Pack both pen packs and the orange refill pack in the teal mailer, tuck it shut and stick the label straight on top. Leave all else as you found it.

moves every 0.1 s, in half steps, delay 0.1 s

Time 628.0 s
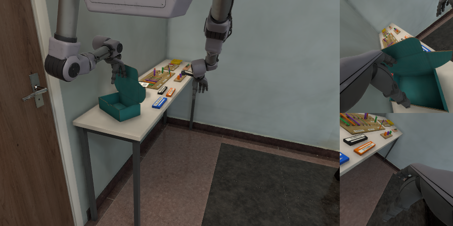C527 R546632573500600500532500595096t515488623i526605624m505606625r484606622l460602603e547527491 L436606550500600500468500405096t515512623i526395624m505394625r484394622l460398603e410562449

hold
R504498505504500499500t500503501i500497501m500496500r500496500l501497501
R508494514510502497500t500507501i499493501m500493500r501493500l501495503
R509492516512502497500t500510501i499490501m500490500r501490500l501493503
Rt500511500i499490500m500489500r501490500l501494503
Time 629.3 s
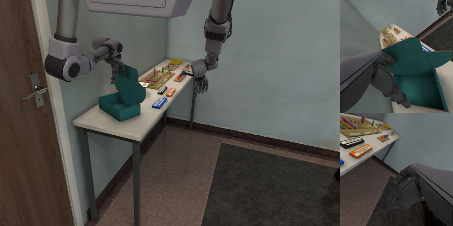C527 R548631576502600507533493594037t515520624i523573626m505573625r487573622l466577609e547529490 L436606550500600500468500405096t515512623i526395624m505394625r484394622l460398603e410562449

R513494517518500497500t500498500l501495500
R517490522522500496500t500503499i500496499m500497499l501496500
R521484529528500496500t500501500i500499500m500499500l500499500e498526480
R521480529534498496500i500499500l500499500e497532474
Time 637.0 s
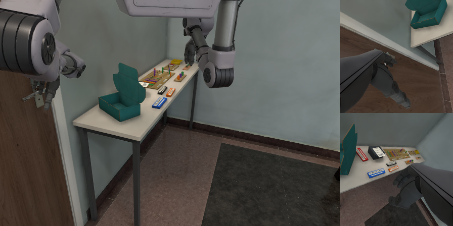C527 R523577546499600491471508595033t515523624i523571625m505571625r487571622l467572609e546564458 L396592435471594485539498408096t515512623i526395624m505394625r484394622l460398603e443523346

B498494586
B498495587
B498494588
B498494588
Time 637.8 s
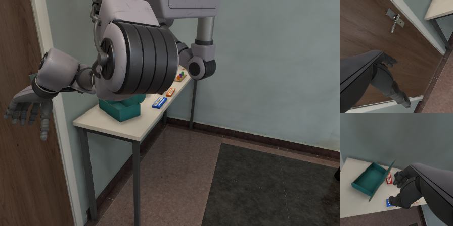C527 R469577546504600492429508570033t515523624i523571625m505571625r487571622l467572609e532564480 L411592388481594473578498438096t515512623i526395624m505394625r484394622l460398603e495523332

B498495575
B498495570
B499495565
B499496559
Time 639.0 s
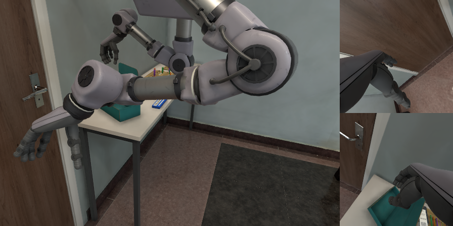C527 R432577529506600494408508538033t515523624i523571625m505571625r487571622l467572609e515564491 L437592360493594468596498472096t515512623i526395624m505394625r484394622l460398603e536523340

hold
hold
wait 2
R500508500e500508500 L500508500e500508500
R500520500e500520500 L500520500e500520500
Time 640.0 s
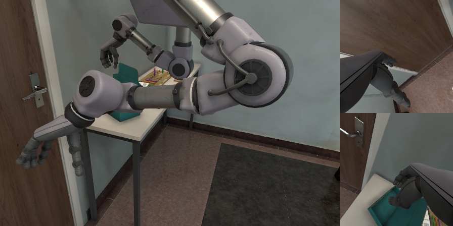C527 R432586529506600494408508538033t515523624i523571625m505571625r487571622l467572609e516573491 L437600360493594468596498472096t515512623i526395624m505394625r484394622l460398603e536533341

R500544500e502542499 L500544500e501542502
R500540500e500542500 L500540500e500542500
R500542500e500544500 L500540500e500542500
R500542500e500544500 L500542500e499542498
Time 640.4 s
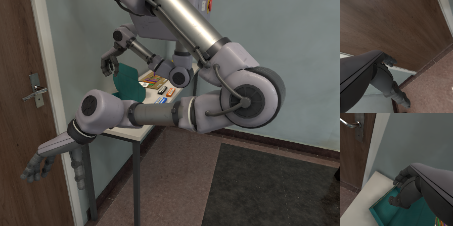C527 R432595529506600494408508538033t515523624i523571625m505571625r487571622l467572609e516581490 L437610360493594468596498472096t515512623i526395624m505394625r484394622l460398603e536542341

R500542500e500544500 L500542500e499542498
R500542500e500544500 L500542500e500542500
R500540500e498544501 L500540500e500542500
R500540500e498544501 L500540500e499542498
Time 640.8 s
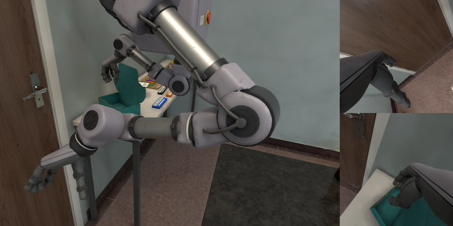C527 R432604529506600494408508538033t515523624i523571625m505571625r487571622l467572609e516590490 L437618360493594468596498472096t515512623i526395624m505394625r484394622l460398603e536550341

R500532500e494544502 L500532500e500536492
R500520500e494532502 L500520500e500526492
hold
hold
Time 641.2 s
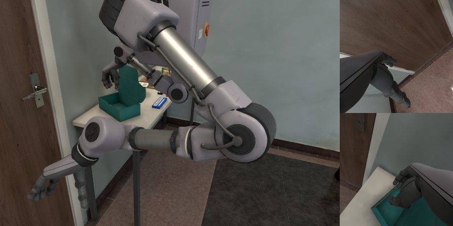C527 R432610529506600494408508538033t515523624i523571625m505571625r487571622l467572609e515597491 L437624360493594468596498472096t515512623i526395624m505394625r484394622l460398603e536556340

hold
hold
hold
R515516502502508501500
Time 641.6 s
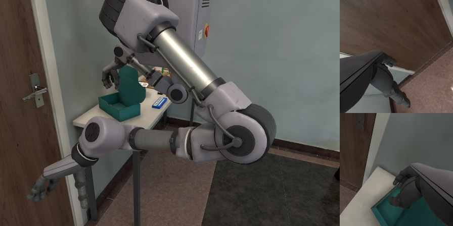C527 R432610529506600494408508538033t515523624i523571625m505571625r487571622l467572609e515597491 L437624360493594468596498472096t515512623i526395624m505394625r484394622l460398603e536556340

R532534503503516503500
R549550503505524503500
R555558505505528505500
R556560507507530504500
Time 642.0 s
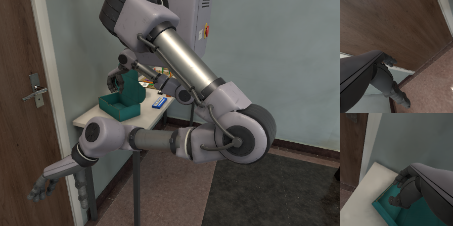C527 R440618530503600496415505552033t515523624i523571625m505571625r487571622l467572609e528595484 L437624360493594468596498472096t515512623i526395624m505394625r484394622l460398603e536556340

R554556507507528504500
R545548504505524503500
R532536501503518503500
R517520501502510501500
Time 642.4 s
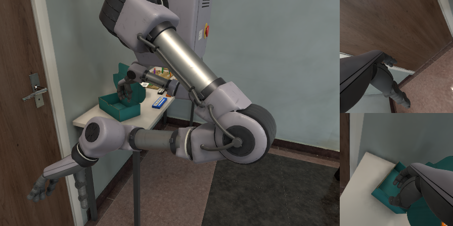C527 R450628531500600499425501566033t515523624i523571625m505571625r487571622l467572609e539591478 L437624360493594468596498472096t515512623i526395624m505394625r484394622l460398603e536556340

hold
hold
hold
R501522502
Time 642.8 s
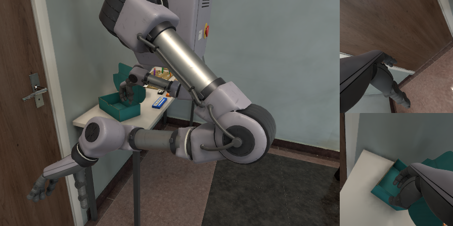C527 R450629531500600500426500567033t515523624i523571625m505571625r487571622l467572609e540590477 L437624360493594468596498472096t515512623i526395624m505394625r484394622l460398603e536556340

R499546502
R501558502
R500558500
R500552500
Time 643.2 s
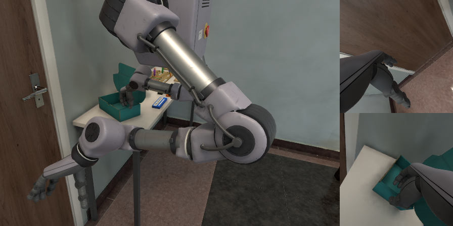C527 R450639531500600500426500567033t515523624i523571625m505571625r487571622l467572609e541590479 L437624360493594468596498472096t515512623i526395624m505394625r484394622l460398603e536556340

R500544500
R500526500
hold
hold
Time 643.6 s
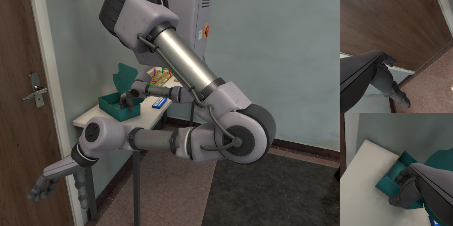C527 R450645531500600500426500567033t515523624i523571625m505571625r487571622l467572609e541590479 L437624360493594468596498472096t515512623i526395624m505394625r484394622l460398603e536556340

hold
Rt500503500i500496500m500496500r500496500l501497500
Rt500505500i499495500m500495500r500495500l501495500
Ri499494500m500495500r500495500l501495500
Rt500504500i499494500m500495500r500495500l501495500
Rt500504500i499494500m500495500r500495500l501495500
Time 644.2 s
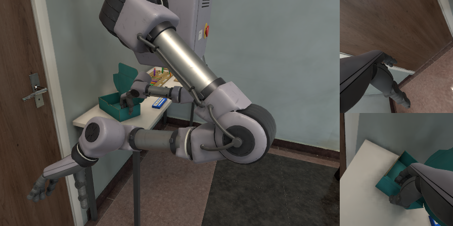C527 R450645531500600500426500567024t515527624i522566626m505566625r488566622l468567609e541590479 L437624360493594468596498472096t515512623i526395624m505394625r484394622l460398603e536556340

Rt500504500i499494500m500495500r500495500l501495500
Rt500504500i499494500m500495500r500494500l501495500
Rt500504500i499494500m500495500r500494500l501495500
Rt500504500i499493500m500495500r501494500l501495500
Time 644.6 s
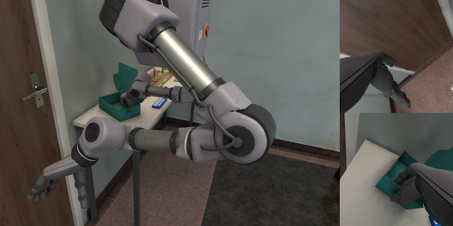C527 R450645531500600500426500567012t515532624i521558626m505560625r488559622l469561609e541590479 L437624360493594468596498472096t515512623i526395624m505394625r484394622l460398603e536556340

Rt500504500i499493499m500495500r501494500l501495500
Rt499500500i500498499m500495500r501494500l501495500
Rt500502500i500498499l501495500
Rt501508498i500494498m500499499r500498499l501494500
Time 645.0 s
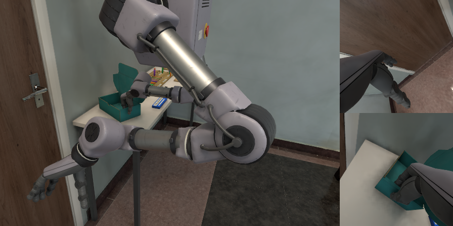C527 R450645532500600500426500567007t515532625i521555626m505554626r489553622l470554609e541590479 L437624360493594468596498472096t515512623i526395624m505394625r484394622l460398603e536556340

Rt501514496i499491498r500498499
Rt502518494i499490497m500498498r500497499
Rr500498499l500498499
Rt502516495r500497499
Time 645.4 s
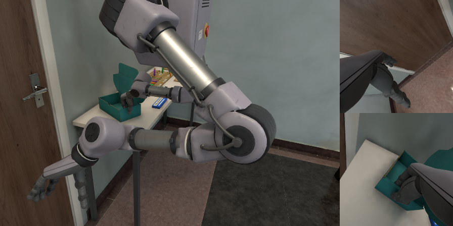C527 R450645531500600500426500567005t515533625i521553626m505554625r489552622l471551610e541590479 L437624360493594468596498472096t515512623i526395624m505394625r484394622l460398603e536556340

hold
Rl500499500
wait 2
R507500504500490500500
R517500508500478500500
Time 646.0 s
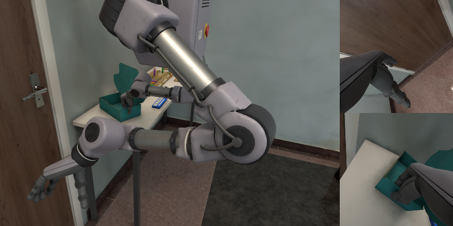C527 R450645531500600500425500567005t515534625i521553626m505554625r489552622l471550610e542590480 L437624360493594468596498472096t515512623i526395624m505394625r484394622l460398603e536556340

R527500513500468500500
R531500514500462500500
R530500516500460500500
R530500518500458500500
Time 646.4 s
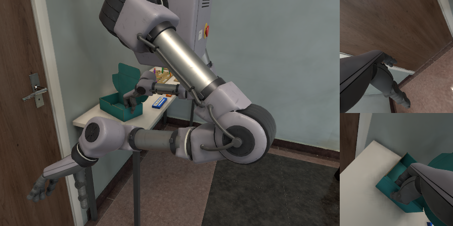C527 R455645534500600500412500547005t516534625i521555627m505554625r489551622l471549609e552586493 L437624360493594468596498472096t515512623i526395624m505394625r484394622l460398603e536556340

R528500519500460500500
R527500521500460500500
R525500522500460500500
R524500524500458500500
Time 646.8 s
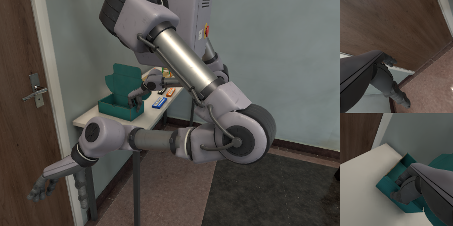C527 R461645538500600500402500520005t516534625i521555627m505553625r489550622l471549609e561577513 L437624360493594468596498472096t515512623i526395624m505394625r484394622l460398603e536556340

R520500526498460501500t500516495i499489496m500499500l500499500
R518500528500458500500
R516500529500460500500
R514500527500460500500
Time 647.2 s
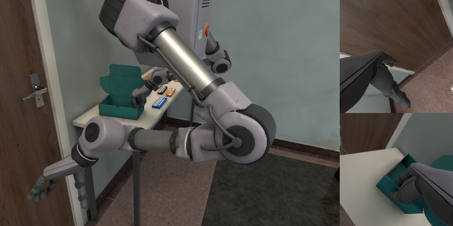C527 R465645543500600501400500491005t516534625i521555627m505554625r489551622l472549609e563565532 L437624360493594468596498472096t515512623i526395624m505394625r484394622l460398603e536556340

R512500526499460498500
R510500526499460498500
R508502527500458500500
R504502528498460501500
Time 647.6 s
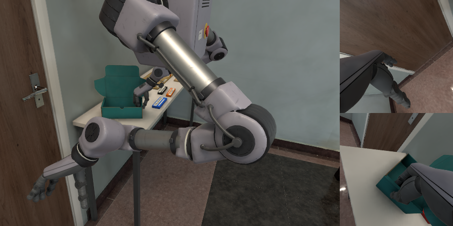C527 R468645549500600501407500464005t516534625i521555627m505554625r489550622l472549609e558556547 L437624360493594468596498472096t515512623i526395624m505394625r484394622l460398603e536556340

R501502527499460498500
R499502527499458498500
R497500526500458500500
R495500524500458500500
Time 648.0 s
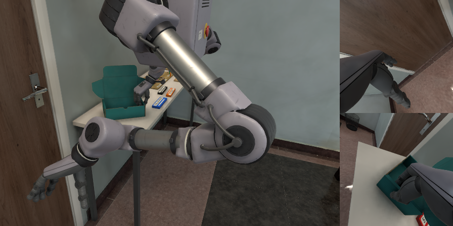C527 R468645554500600500421500439005t516535625i521555627m505554625r489550622l472549609e551553554 L437624360493594468596498472096t515512623i526395624m505394625r484394622l460398603e536556340

R492500523500458500500t499515494i499488495m500500499r500498499
R490500522499460498500
R489500520499460498500
R487500518500460500500
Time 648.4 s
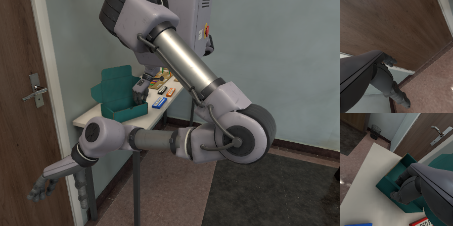C527 R466645559500600500442500419005t515534624i521554626m505554625r489551622l472549609e543560554 L437624360493594468596498472096t515512623i526395624m505394625r484394622l460398603e536556340

R484502517500458500500
R482500518500458500500
R481500514499460498500
R480500512501462498500
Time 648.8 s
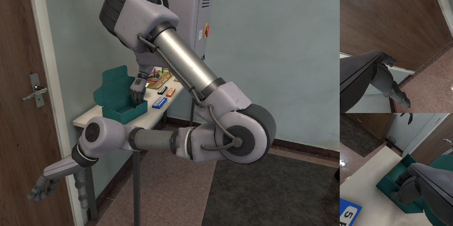C527 R463645563499600500468499405005t515534624i521555626m505554624r489551622l472549609e532569551 L437624360493594468596498472096t515512623i526395624m505394625r484394622l460398603e536556340

R484500509502470499500
R487500506502478499500
hold
R496500501499494498500
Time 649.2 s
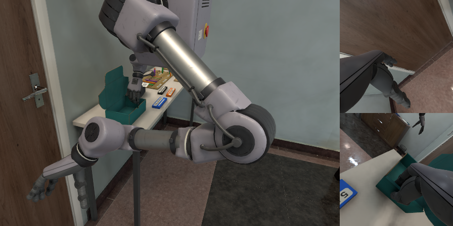C527 R460645564500600500487500401005t515534624i521555626m505554624r489550622l472549609e524574548 L437624360493594468596498472096t515512623i526395624m505394625r484394622l460398603e536556340

hold
R500500500500500500500
Rt501515495i499489496m500500501
hold
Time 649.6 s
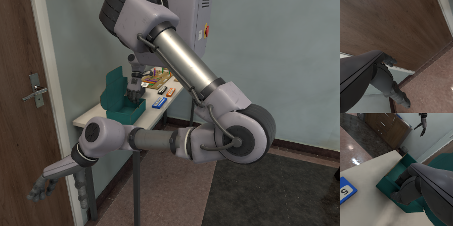C527 R460645564500600500488500401005t515534624i521555626m505554624r489551622l472549609e523574548 L437624360493594468596498472096t515512623i526395624m505394625r484394622l460398603e536556340

Rt500511496i499492497
Rt500504499i500497499m500500499r500499500
R501498502t500499500i500501500r500501500
Rm500501499l500501500
Ri500501500r500501500l500502500
Rt500499500i500501500m500502500r500501500
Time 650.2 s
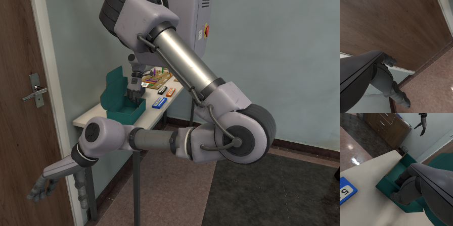C527 R460645565500600500488500401008t515532624i521556626m505555624r489552622l472549609e523574548 L437624360493594468596498472096t515512623i526395624m505394625r484394622l460398603e536556340

Rt500497500i500503500m500504501r500503500l499504500
Rt500493499i501507499m500508500r499508500l498508500
Rt500492500i501512500m500510501r499516500l497512501
Rt500490500i501512499m500512500r499511500l497513500
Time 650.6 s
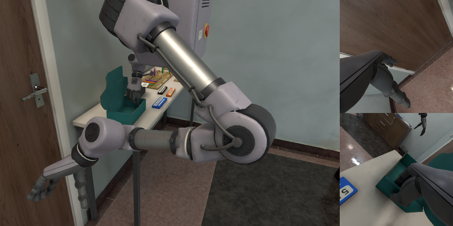C527 R460645565500600500488500401018t515528624i522561626m505561625r488557622l470555609e523574548 L437624360493594468596498472096t515512623i526395624m505394625r484394622l460398603e536556340

Rt500490501i501512500m500512501r499511500l497516500
Rt500489500i501511499m500512500r499510500l497512500
Rt500489500i501511500m500511500r499511500l497514500
Rt500489500i501510500m500511500r499512500l497514500
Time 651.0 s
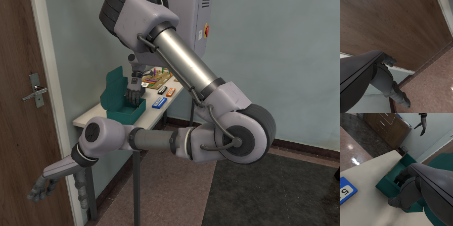C527 R460645565500600500488500401046t515515624i523576625m505576625r487573622l466573610e523574548 L437624360493594468596498472096t515512623i526395624m505394625r484394622l460398603e536556340

Ri501507500m500508500r499511500l498510500
Rt500497500l499505499
Ri500502500
Rt500501500
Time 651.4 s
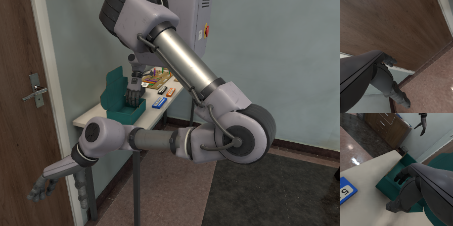C527 R460645565500600500488500401063t515507625i524585625m505586625r486585622l464585610e523574548 L437624360493594468596498472096t515512623i526395624m505394625r484394622l460398603e536556340

Rl500501500
hold
R500498500
hold
R500498500
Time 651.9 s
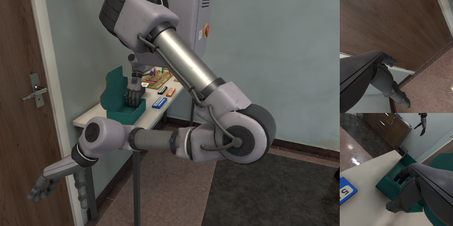C527 R460645565500600500488500401063t515508625i524586625m505586625r486586622l464586609e524574548 L437624360493594468596498472096t515512623i526395624m505394625r484394622l460398603e536556340

R500496500
R500490500
R500480500
R502468499
